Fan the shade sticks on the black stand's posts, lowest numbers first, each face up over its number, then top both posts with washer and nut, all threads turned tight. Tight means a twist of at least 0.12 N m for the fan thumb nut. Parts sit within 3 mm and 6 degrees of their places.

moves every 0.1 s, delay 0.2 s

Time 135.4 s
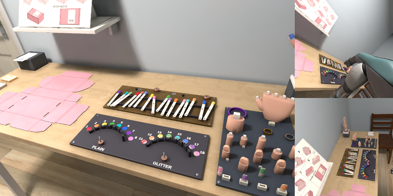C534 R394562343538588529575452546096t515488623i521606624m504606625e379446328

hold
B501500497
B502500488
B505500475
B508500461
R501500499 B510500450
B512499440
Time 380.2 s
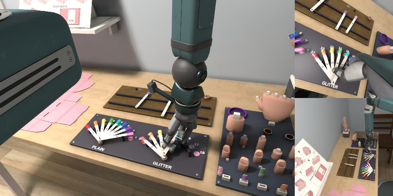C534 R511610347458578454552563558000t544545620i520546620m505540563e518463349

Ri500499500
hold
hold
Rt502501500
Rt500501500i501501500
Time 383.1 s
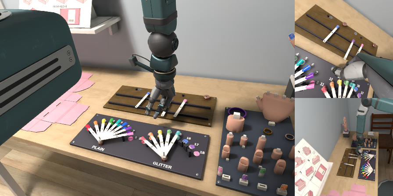C534 R500603381465581453548559565000t550545618i520545620m505540563e495458368

R482501550503501499500
R484507543503501499500
R488514533502501499500
R493518518501501500500
R498518507501501500500
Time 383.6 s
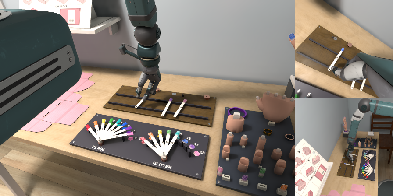C534 R491605406466583456549555568000t550545618i520545620m505540563e484465376

R500512501
hold
hold
hold
Rt496502501
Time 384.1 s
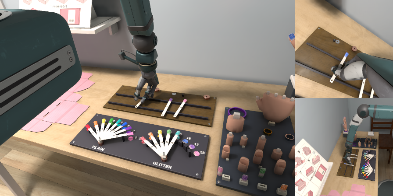C534 R490610409466584457550555568000t550545618i520545620m505540563e483470377

hold
hold
hold
hold
hold
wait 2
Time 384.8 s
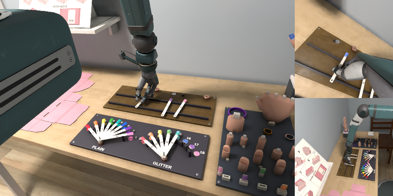C534 R490610409466584457550554568000t546547619i520545620m505540563e483470377

hold
R500503499499500500500t500499500
R500506499498500501500
R500508499
R500508500
R500505500
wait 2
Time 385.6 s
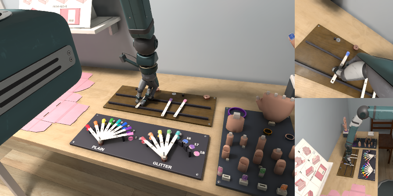C534 R490614409465583456549556567000t546546619i520545620m505540563e484473377

Rt500501499
Rt497501500
hold
Rt497500501
Rt497500501i500501500
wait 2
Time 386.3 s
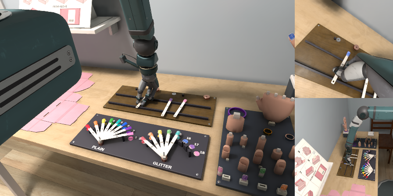C534 R490614409465583456549556567000t544546619i520545620m505540563e484473377

Rt498500500
Rt498499500
Rt498500500
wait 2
R500498500
R500496500
R500495500
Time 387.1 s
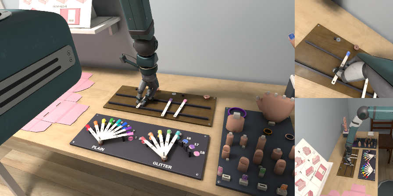C534 R490613409465583456549556567000t543546619i520546620m505540563e483473377

R500494499
R500493500
R500493500
hold
hold
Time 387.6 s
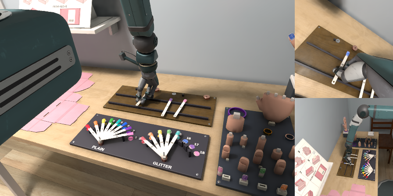C534 R490610409465583456549556567000t543546619i520546620m505540563e483470377

hold
R501488497
R503478492499501500500
R509479476499503500500
R515488460499504500500
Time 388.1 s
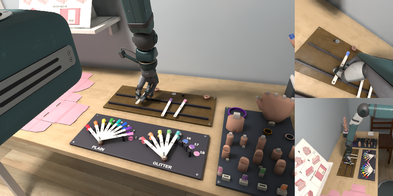C534 R491605407465583456550556566000t543546619i520546620m505540563e484465376

R519495450500505500500
R520498448499506500500
R520500447499507500500
R520500448499508500500
R520500447499509500500
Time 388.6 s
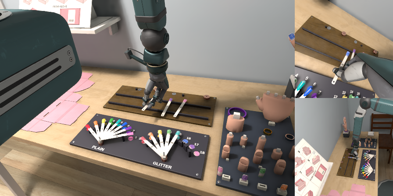C534 R500603381460582460557557560000t543546619i520546620m505540563e495457368

R521500447499510500500
R520500448499510500500
R519500449499511500500
R517501454499511500500
R515503461500509500500
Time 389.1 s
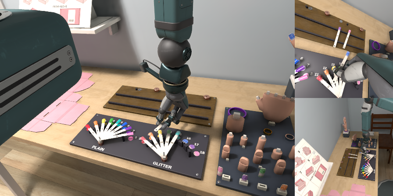C534 R509602357454582466566557549000t543546619i520546620m505540563e512455353

R510508474500506500500
R505512486500504500500
R503509495
hold
hold
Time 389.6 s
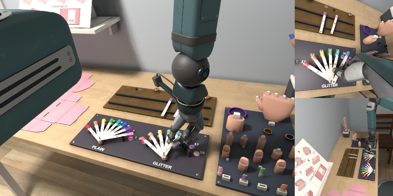C534 R514606345451582471571557542000t543546619i520546620m505540563e520458344

hold
R495500500500499500500
R492501500500498500500
R494502500
R498503500
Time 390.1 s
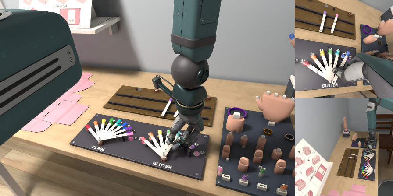C534 R512606345451582471570557543000t543546619i520546620m505540563e520459345

R500503499
R500504499
R500503500
R500502501
R500502500
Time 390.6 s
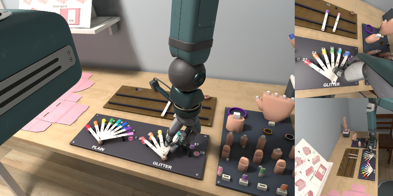C534 R512608345451582470570557543000t543546619i520546620m505540563e520460345

hold
hold
R500500500
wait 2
R500501500
R500502500
R501502500500501500500
hold
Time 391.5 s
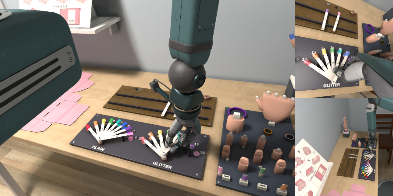C534 R512609345451582470570557543000t543546619i520546620m505540563e520461345

hold
hold
Rt500499501i500499500
hold
hold
Rt500499500
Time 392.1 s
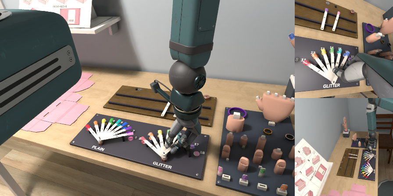C534 R512609345451582471570557542000t544545619i520545620m505540563e520462345

hold
Rt500499500
Ri500501500
hold
hold
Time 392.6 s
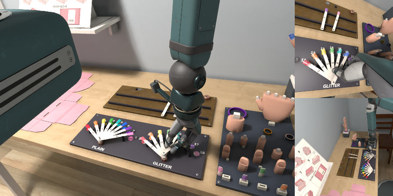C534 R512609345451582471570557542000t545544619i520545620m505540563e520462345

Rt501501500
Rt500501500
hold
R501500499t501500500
Ri500499500
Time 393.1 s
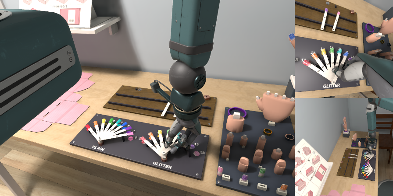C534 R512609345451582471570557542000t545545619i520545619m505540563e520462345

R502500499
Rt503500499
Rt504500498
Rt502500499i500501500
Rt503500499
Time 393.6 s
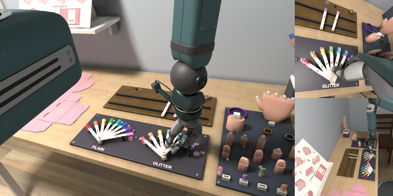C534 R512609344451582471570557542000t548545619i520545619m505540563e521462345

Rt501500500
hold
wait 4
R500489504500499500500
R500480511500497500500
R500481527500491500500
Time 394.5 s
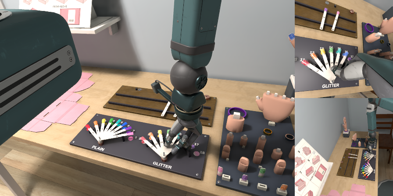C534 R512609344451582471570557542000t550545618i520546619m505540563e520460345

R499489543500486499500
R500496554501484499500
R500499557501484499500
R500500556501485499500
R501499556501486499500
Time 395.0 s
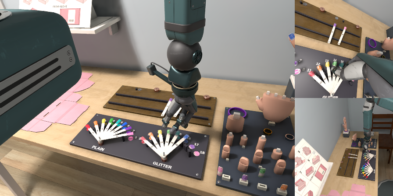C534 R513603363459583462561556556000t550545618i520546619m505540563e509456356

R501500555501487499500
R500501553501488499500
R500507545501490499500
R500514534501493499500
R500518519
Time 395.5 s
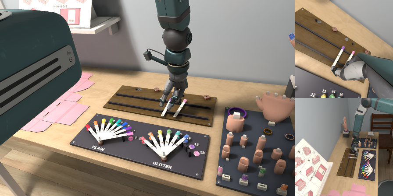C534 R514603391470584454546555570000t550545618i520546619m505540563e500462366

R500517507
R500511501
hold
hold
hold
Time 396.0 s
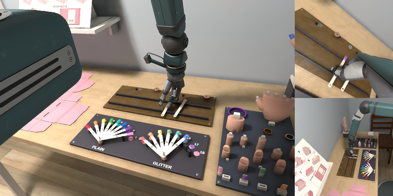C534 R514610398472584454544554572000t550545618i520546619m505540563e499470369

Rt496502500
hold
hold
hold
hold
hold
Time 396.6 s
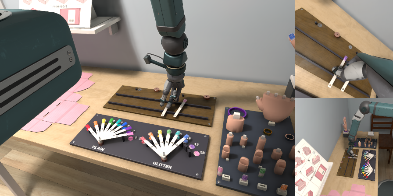C534 R514610398472584454544554572000t546547618i520546619m505540563e499470369

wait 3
R502501499499500501500t500501500
R503503499498501501500
R503505499498501501500
R501507499t500499500
R500507500
R500506500
